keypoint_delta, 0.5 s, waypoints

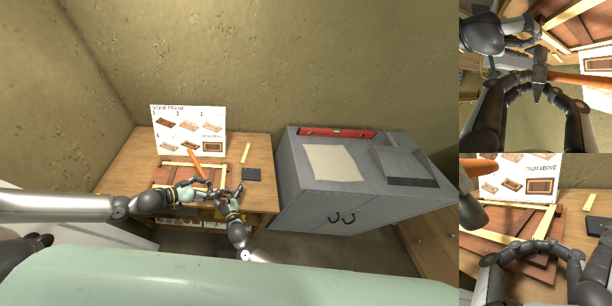R -35 721 332, -30 28 91, 95 1 31, 0, tips 0 -9 129, 23 104 128, 0 4 131, -23 103 128. L -91 598 298, 73 47 49, -58 6 81, 13, tips 0 19 143, 23 -13 144, 0 -12 145, -23 -58 147. Base. Head 5 52. Camera 766, 0 79 62, 100 0 0

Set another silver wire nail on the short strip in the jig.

R500501501499498501499498501t500504497i500500500m500493496r500500500 L500499500507500489492501510t500482493i500512495m500515494r500500500 B500500500
